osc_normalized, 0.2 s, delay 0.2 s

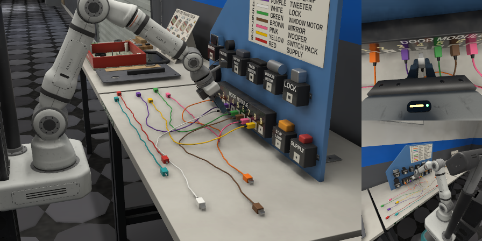R 663 -46 70, 52 0 -85, 0 -100 0, 17. Base. Camera 36 -1516 604, 29 90 -34, 95 -31 -1

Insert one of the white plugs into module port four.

[0.056, 0.004, 0.001, 0.000, 0.000, 0.000, 1.00, 0.000, 0.000, 0.000]
